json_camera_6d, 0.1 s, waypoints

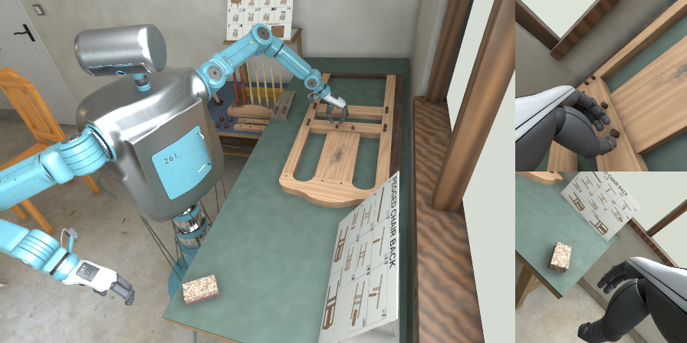R -360 314 829, 12 75 65, 96 7 -27, 64, tips 15 7 124, 21 86 125, 5 86 125. L 355 -230 1467, 12 75 65, -97 -4 23, 19, tips 16 -30 124, 24 -64 125, 7 -64 125. Base. Camera 896, -13 -75 -65
{"right": {"position": [-0.360, 0.314, 0.829], "rotation": [0.245, -0.663, 0.708, 0.961, 0.072, -0.265], "gripper": 0.064, "thumb": [0.015, 0.007, 0.124], "index": [0.021, 0.086, 0.125], "middle": [0.005, 0.086, 0.125]}, "left": {"position": [0.355, -0.230, 1.467], "rotation": [-0.197, 0.664, -0.722, -0.973, -0.042, 0.227], "gripper": 0.019, "thumb": [0.016, -0.030, 0.124], "index": [0.024, -0.064, 0.125], "middle": [0.007, -0.064, 0.125]}, "base": [0.000, 0.000, 0.000]}

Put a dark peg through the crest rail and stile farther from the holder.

{"right": {"position": [-0.361, 0.314, 0.829], "rotation": [0.245, -0.665, 0.705, 0.961, 0.071, -0.267], "gripper": 0.065, "thumb": [0.015, 0.007, 0.124], "index": [0.021, 0.087, 0.125], "middle": [0.005, 0.087, 0.125]}, "left": {"position": [0.317, -0.257, 1.483], "rotation": [-0.196, 0.666, -0.719, -0.972, -0.035, 0.233], "gripper": 0.019, "thumb": [0.016, -0.030, 0.124], "index": [0.024, -0.064, 0.125], "middle": [0.007, -0.064, 0.125]}, "base": [0.000, 0.000, 0.000]}
